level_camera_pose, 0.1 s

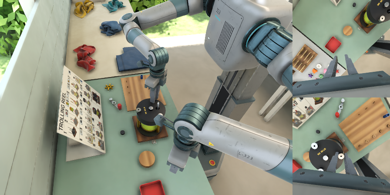R 65 700 626, 0 100 0, 54 0 84, 25. L 121 609 242, 0 100 0, 44 0 90, 31. Base. Camera 874, 2 74 67, 100 -3 0
R516675407500600500554500584025 L530652311500600500544500590031 B500500500

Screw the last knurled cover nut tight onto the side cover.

R516675407500600500555500584033
